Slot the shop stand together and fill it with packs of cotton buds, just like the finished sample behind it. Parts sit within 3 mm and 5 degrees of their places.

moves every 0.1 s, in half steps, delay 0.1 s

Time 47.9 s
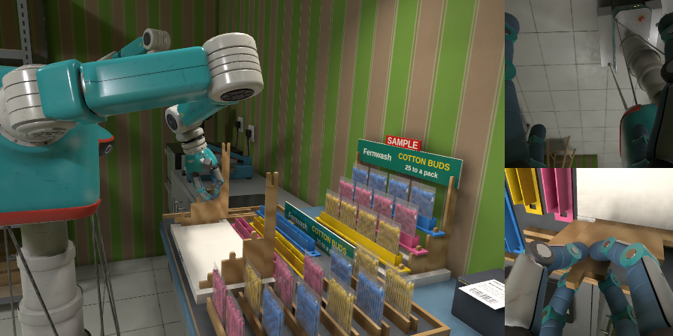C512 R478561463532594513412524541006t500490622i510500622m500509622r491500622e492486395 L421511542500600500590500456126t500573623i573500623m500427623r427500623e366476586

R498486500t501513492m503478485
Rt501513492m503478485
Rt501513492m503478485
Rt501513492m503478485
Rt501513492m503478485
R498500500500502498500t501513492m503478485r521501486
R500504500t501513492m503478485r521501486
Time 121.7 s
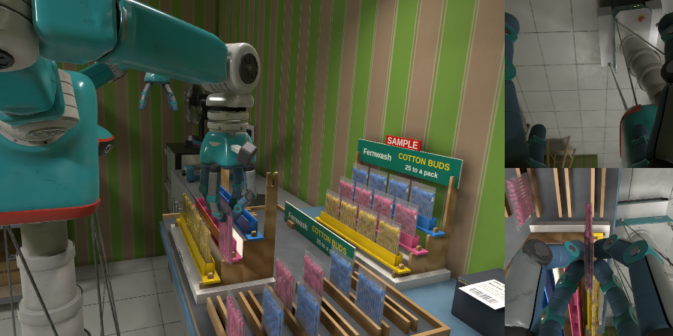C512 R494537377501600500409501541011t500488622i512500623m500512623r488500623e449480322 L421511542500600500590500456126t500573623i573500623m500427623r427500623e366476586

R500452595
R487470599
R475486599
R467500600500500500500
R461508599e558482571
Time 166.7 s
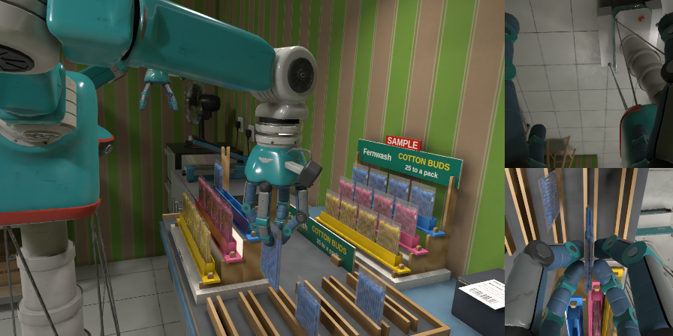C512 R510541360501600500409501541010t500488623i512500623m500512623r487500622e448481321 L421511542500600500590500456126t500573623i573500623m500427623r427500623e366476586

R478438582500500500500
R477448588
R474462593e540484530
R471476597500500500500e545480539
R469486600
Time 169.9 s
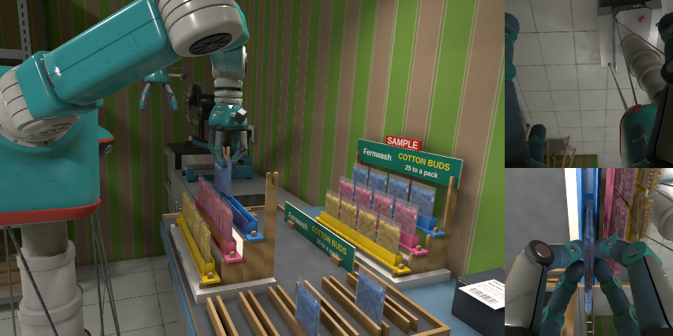C512 R489534435501600500409501541011t500488623i512500623m500512623r487500623e483472363 L421511542500600500590500456126t500573623i573500623m500427623r427500623e366476586

R498520500i493499497r505499498
R498518500i492499497r505498498
R498512498i492498496r505498497
R498504498i493498496r505498498
Ri493498496r505498498
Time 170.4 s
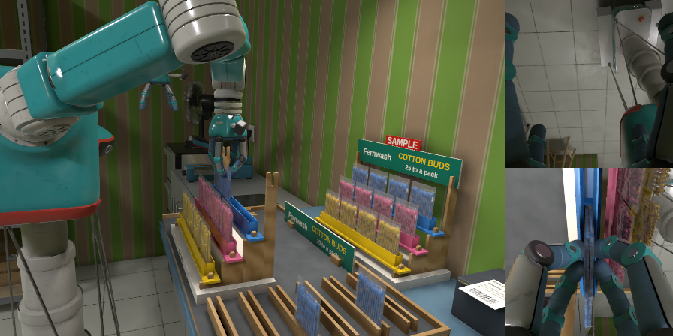C512 R489539435501600500409501541011t500488623i512500623m500512623r487500623e484474364 L421511542500600500590500456126t500573623i573500623m500427623r427500623e366476586

Ri493498497r504498498
Ri493498497r505498498
R500498500t500502499i496499498m500498499r502499499
R500500500t500499500i500500499m500499500r500500501
R500502500t500498500i501500500m500502500r498500500
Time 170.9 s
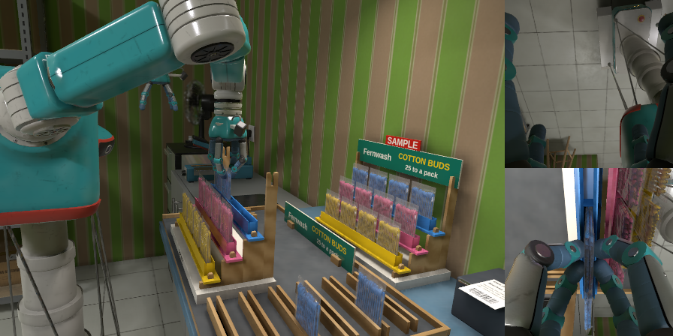C512 R489539435501600500409501541011t500488623i512500623m500512623r487500623e484474364 L421511542500600500590500456126t500573623i573500623m500427623r427500623e366476586

Rt500497500i503500500m500503500r497500500
Rt500497500i504500500m500504500r496500500
R500496498t500492500i508500500m500508500r492500500
R500486498t500491500i509500500m500509500r492500500
R498468500m500507500
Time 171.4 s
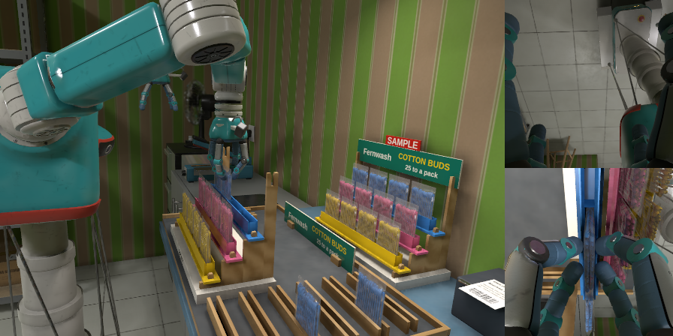C512 R489540435501600500409501541021t500483623i517500623m500517623r483500623e484474364 L421511542500600500590500456126t500573623i573500623m500427623r427500623e366476586

R498452488t500497500i504500500
R499442465
R499452439
R499474413e455496420
R499492399
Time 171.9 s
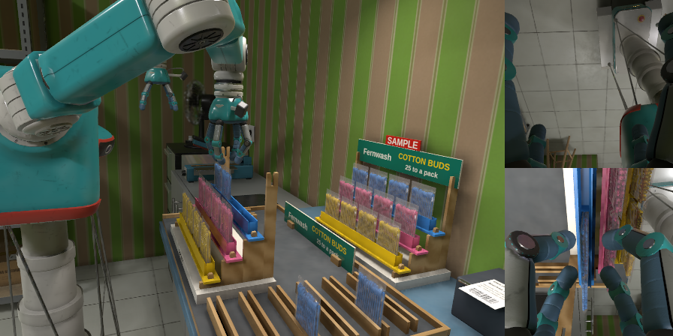C512 R489528425501600500409501541034t500476623i524500623m500524623r477500623e476471351 L421511542500600500590500456126t500573623i573500623m500427623r427500623e366476586

R498498394
R500500395
R503502397
R513508401
R524518405
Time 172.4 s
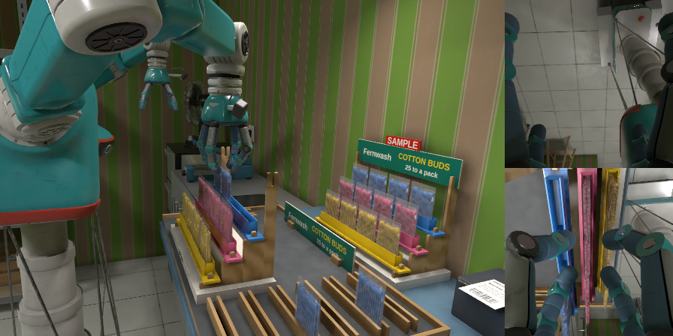C512 R490529399501600500409501541034t500476623i524500623m500524623r476500623e462475332 L421511542500600500590500456126t500573623i573500623m500427623r427500623e366476586

R539530413
R552540425
R560548434
R564552439
R565554441
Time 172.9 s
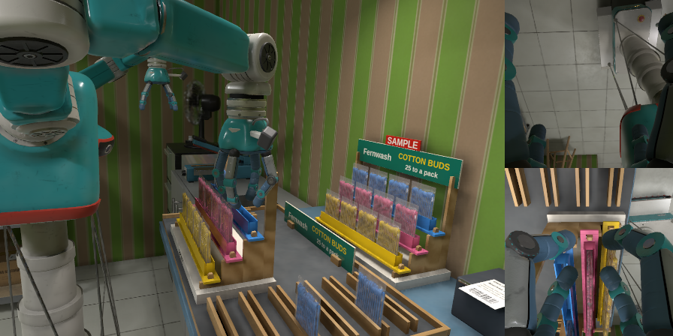C512 R501538377501600500409501541034t500476623i524500623m500524623r476500623e452480323 L421511542500600500590500456126t500573623i573500623m500427623r427500623e366476586

R567554441
R567552443
R565552445
R554544451
R540532464e524504516
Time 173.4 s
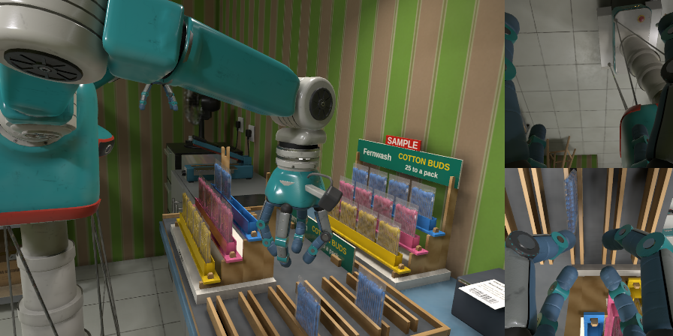C512 R519553361500600500409501541034t500476623i524500623m500524623r476500623e458483326 L421511542500600500590500456126t500573623i573500623m500427623r427500623e366476586

R526516478
R509504491
hold
hold
hold
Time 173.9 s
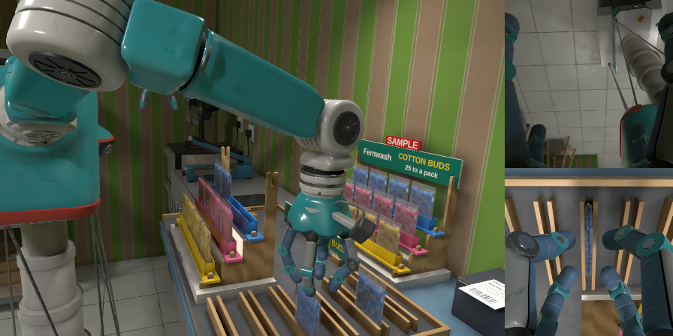C512 R526559355501600500409501541034t500476623i524500623m500524623r476500623e462483328 L421511542500600500590500456126t500573623i573500623m500427623r427500623e366476586

hold
hold
R500496502
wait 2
R498498500
hold
R498500500t500505500i496500500m500496500r505500500
R495506505i495500500m500495500
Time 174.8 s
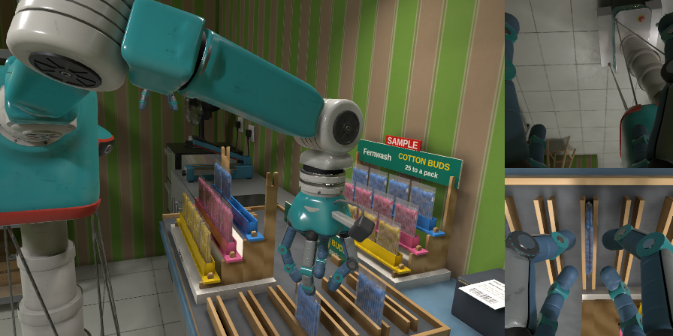C512 R526558356501600500409501541034t500476623i524500623m500524623r477500623e462483328 L421511542500600500590500456126t500573623i573500623m500427623r427500623e366476586

R495516509502500500500t500506500i495500500m500495500r505500500
R495524507t500506500i495500500m500495500r506500500
R497526506t500505500i495500500m500495500r506500500
R497524504t500506500i494500500m500495500r506500500
R498520500t500506500i494500500m500494500r506500500
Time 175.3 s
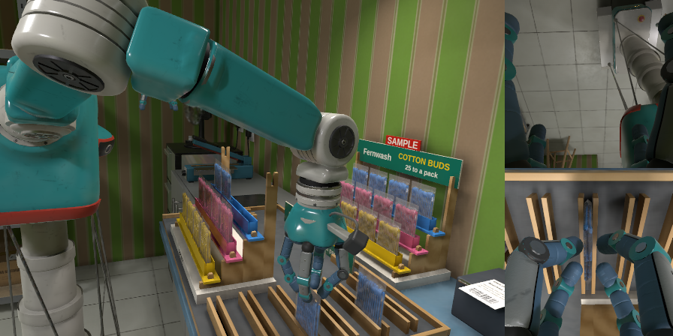C512 R525564358501600500409501541019t500485623i517500623m500517623r484500624e463484329 L421511542500600500590500456126t500573623i573500623m500427623r427500623e366476586

R498512498t500506500i494500500m500494500r506500500
Rt500502499i497500499m500497499r503500499
Rt500505496i492500495m500493495r507500495
R498500500500500502500
Rt500504497i493500496m500494496r506500496
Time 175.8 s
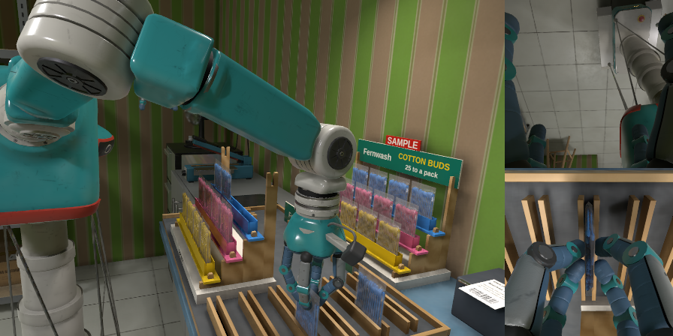C512 R525566358501600501409501541011t500489623i514500624m500514623r488500624e464485329 L421511542500600500590500456126t500573623i573500623m500427623r427500623e366476586

Rt500504498
R500494500
R500490500
R500476500
R498458500
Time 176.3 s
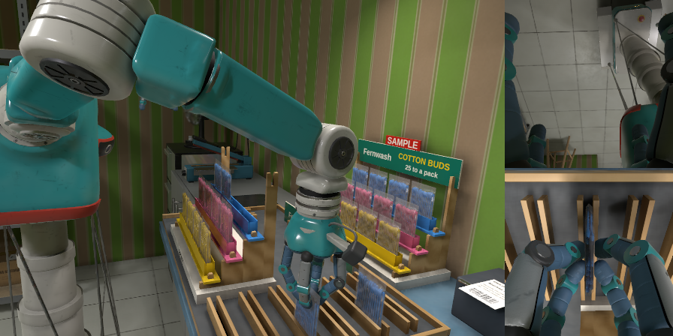C512 R525566358500600500409500541011t500489623i513500623m500513622r489500622e464485329 L421511542500600500590500456126t500573623i573500623m500427623r427500623e366476586

R496438501
R491424507
R476420527
R461426543
R452432551
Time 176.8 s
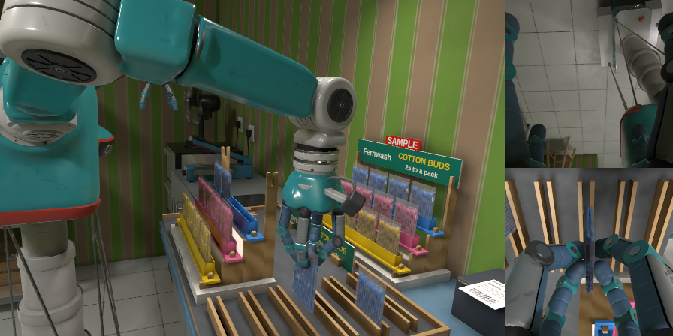C512 R521548362500600501409500541011t500489623i513500623m500513622r489500622e458481326 L421511542500600500590500456126t500573623i573500623m500427623r427500623e366476586

R447436557
R445436558498500500500
R446436561
R449442567
R453452574
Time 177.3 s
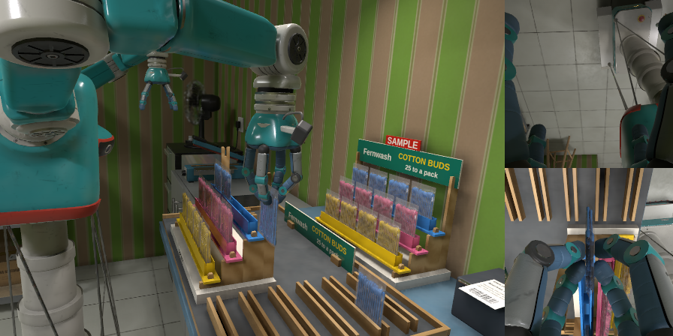C512 R508532376501600499409501541011t500489623i513500623m500513622r489500622e456479326 L421511542500600500590500456126t500573623i573500623m500427623r427500623e366476586

R460466581e528480528
R466476590
R474488595
R479500598
R482504594
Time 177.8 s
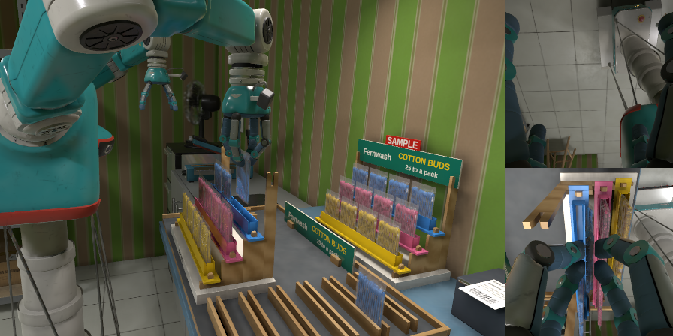C512 R498525402501600499409501541011t500489623i513500623m500513622r489500622e468473338 L421511542500600500590500456126t500573623i573500623m500427623r427500623e366476586

R483506588m500495498r505500498
R487514561
R494522529
R497516510
hold
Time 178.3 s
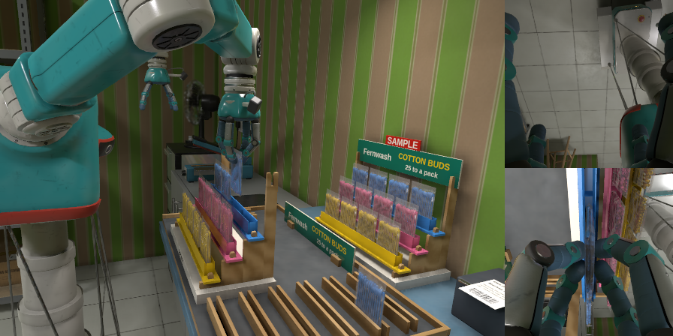C512 R495529418501600499409501541011t500489623i513500623m500513622r489500623e476472349 L421511542500600500590500456126t500573623i573500623m500427623r427500623e366476586

R498498500
hold
hold
hold
R500498498
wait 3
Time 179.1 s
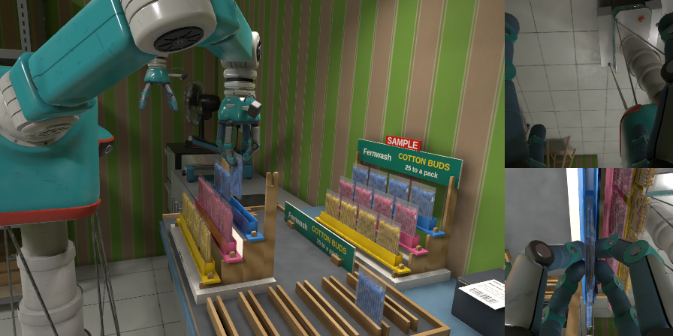C512 R495529418501600500409501541011t500489623i513500623m500513622r489500623e476472349 L421511542500600500590500456126t500573623i573500623m500427623r427500623e366476586

R496512499
R496524499502500498500
R496526497
R498520498e500500500
R498518500
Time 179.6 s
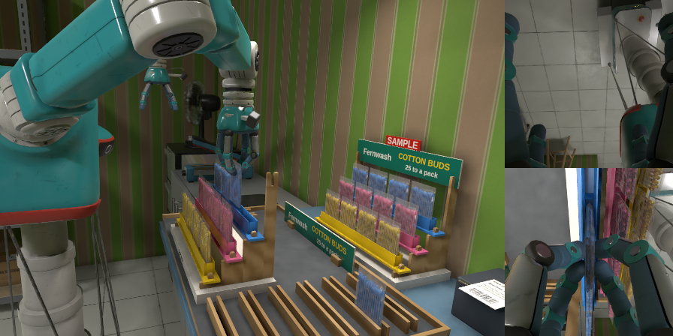C512 R495534418501600501409501541011t500489623i513500623m500513622r489500623e476474348 L421511542500600500590500456126t500573623i573500623m500427623r427500623e366476586

R498518500
R498518500
R498516500
R498508500
hold
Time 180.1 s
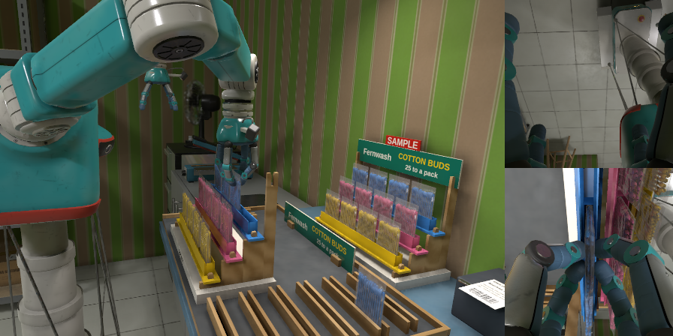C512 R495539418501600501409501541011t500489623i513500623m500513622r489500623e477475349 L421511542500600500590500456126t500573623i573500623m500427623r427500623e366476586

hold
R500500498t500503499i495500498m500496499r504500499
R500502498t500501499i498500499m500499499r501500499
R500502498t500499500i501500500m500501500r499500500
Rt500498500i502500500m500502500r498500500
Rt500497500i503500500m500503500r497500500
R498494500t500496500i504500500m500504500r496500500
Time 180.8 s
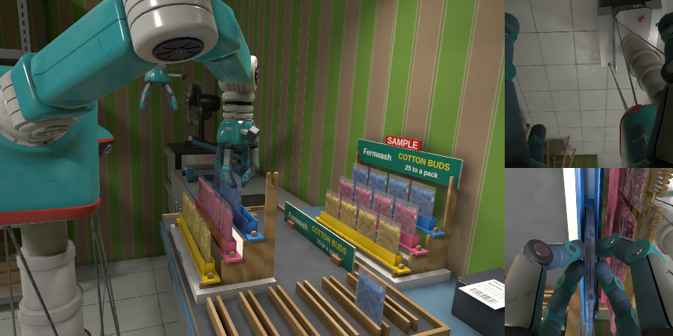C512 R495540418502600501409501541014t500488623i515500623m500515623r487500623e477475349 L421511542500600500590500456126t500573623i573500623m500427623r427500623e366476586

R498476500t500489500i510500500m500510500r489500500
R500454498t500491500i508500500m500508500r491500500
R509432495i505500500m500505500
R522422489498500500500
R548438475
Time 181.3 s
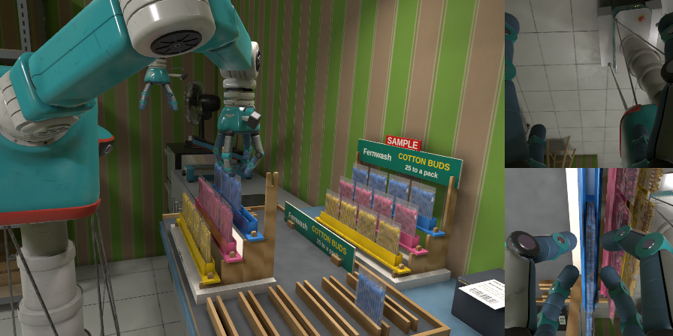C512 R496529418502600501409501541033t500477623i523500623m500524623r477500623e475472348 L421511542500600500590500456126t500573623i573500623m500427623r427500623e366476586

R572462462498500500500
R588486455496500499500
R594504451496500497500
R593516449e507510505
R587522444496500497500
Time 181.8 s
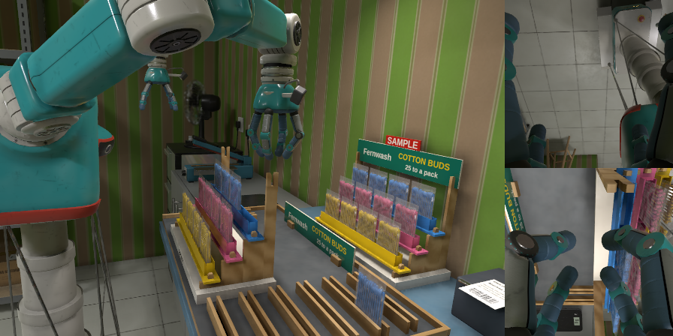C512 R515523408502600498409502541034t500476623i523500623m500524623r476500623e476474348 L421511542500600500590500456126t500573623i573500623m500427623r427500623e366476586

R576534439
R566548435496500497500
R557556432496500497500
R549564432
R543568432498500498500
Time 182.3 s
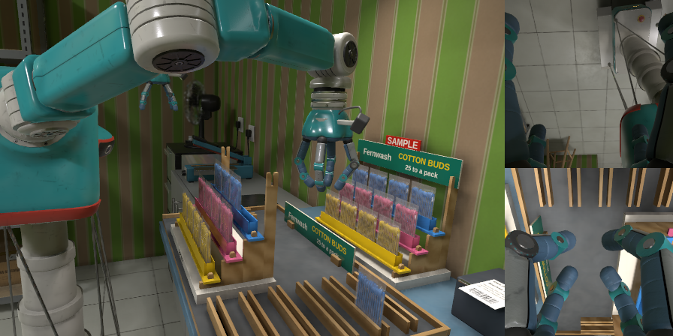C512 R536534391502600495409504541034t500476623i523500623m500524623r476500623e478479348 L421511542500600500590500456126t500573623i573500623m500427623r427500623e366476586

R541568431496500497500
R543566432
R542564436496500499500
R532550448
R522534463
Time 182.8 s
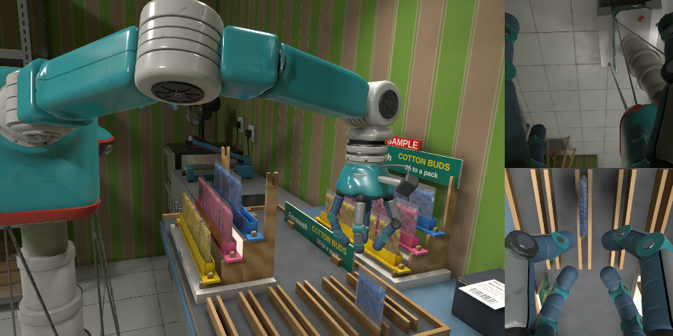C512 R548553373503600493409506541034t500476623i523500623m500524623r476500623e481488348 L421511542500600500590500456126t500573623i573500623m500427623r427500623e366476586

R509516481
hold
hold
hold
hold
